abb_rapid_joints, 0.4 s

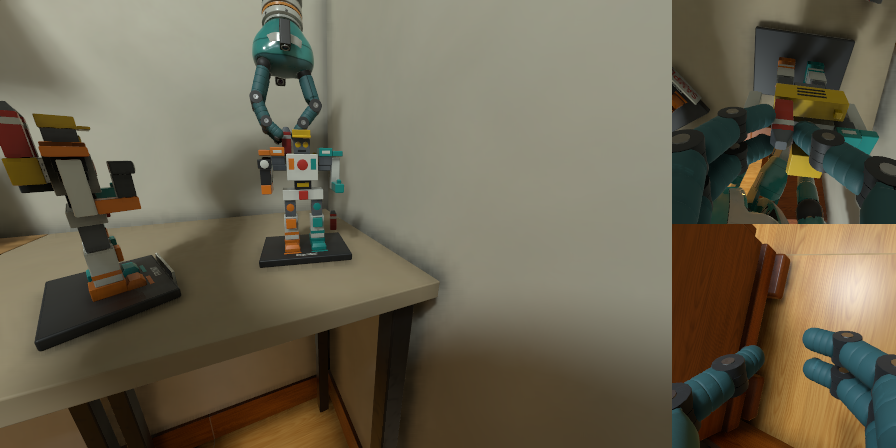R joints 41 -11 146 43 86 23 89, -127 -243 275, -62 -1 -78, 52 74 -42, 25, tips 0 -22 145, 12 21 147, -12 21 147. L joints 121 68 -74 86 -66 103 -9, 524 205 973, -19 -8 -98, 52 -85 -3, 11, tips 0 14 145, 12 -14 147, -12 -14 147. Torso joints 371. Base. Head 16 17. Camera 183 26 938, 92 27 -29, 28 -96 0
T_ROB_R: MoveAbsJ [41.1,-11.4,146.2,43.2,85.7,23.5,88.7], vmax, fine, tool0;
T_ROB_R: g_MoveTo 25.4;
T_ROB_R: Set_thumb [0.0,-22.0,145.5];
T_ROB_R: Set_index [11.5,20.5,146.6];
T_ROB_R: Set_middle [-11.5,20.5,146.5];
T_ROB_L: MoveAbsJ [121.3,67.5,-74.3,85.5,-65.8,102.7,-9.5], vmax, fine, tool0;
T_ROB_L: g_MoveTo 11.1;
T_ROB_L: Set_thumb [0.0,14.3,145.3];
T_ROB_L: Set_index [11.5,-13.9,147.0];
T_ROB_L: Set_middle [-11.5,-13.9,146.8];
Set_torso [370.7];
Set_base [0.0,0.0,0.0];
Set_head [16.2,17.1];

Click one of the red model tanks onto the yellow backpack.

T_ROB_R: MoveAbsJ [41.1,-11.3,146.2,43.2,85.7,23.5,88.7], vmax, fine, tool0;
T_ROB_R: g_MoveTo 25.7;
T_ROB_R: Set_thumb [0.0,-21.4,145.9];
T_ROB_R: Set_index [11.5,20.6,147.0];
T_ROB_R: Set_middle [-11.5,20.6,147.0];
T_ROB_L: MoveAbsJ [125.0,65.5,-74.0,80.7,-65.3,106.2,-5.1], vmax, fine, tool0;
T_ROB_L: g_MoveTo 24.0;
T_ROB_L: Set_thumb [0.0,20.8,145.3];
T_ROB_L: Set_index [11.5,-21.6,146.1];
T_ROB_L: Set_middle [-11.5,-20.2,146.7];
Set_base [0.1,-0.1,0.0];
Set_head [16.2,17.2];
